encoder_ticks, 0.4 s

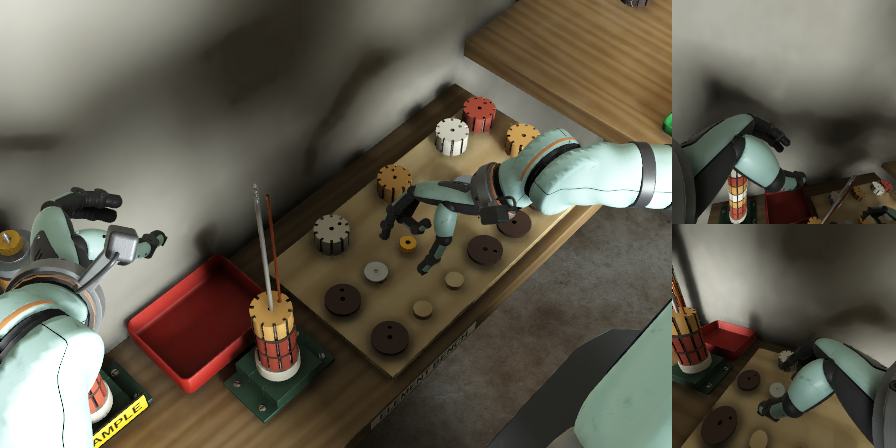R joints 11 40 -33 118 37 -55 82, 422 -118 99, 6 59 -81, 100 -8 2, 34, tips 13 7 105, 12 71 106, 6 37 62. L joints 27 44 4 126 91 -85 91, 469 181 381, 8 -81 -57, -100 -9 -1, 40, tips 13 -13 104, 18 -65 105, 4 -66 105. Torso joints 267. Base. Camera 32 378 949, 44 -43 -79, -72 -70 -2
2178,2501,1667,3385,2463,1423,2985,34,13,7,105,12,71,106,6,37,62,2359,2554,2097,3483,3085,1076,3078,40,13,-13,104,18,-65,105,4,-66,105,267,0,0,2048

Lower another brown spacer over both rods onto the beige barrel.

1981,2481,1785,3432,2316,1474,3062,35,13,7,105,12,71,106,6,37,62,2359,2554,2096,3482,3084,1076,3078,40,12,-13,104,18,-65,105,4,-66,105,267,0,0,2048
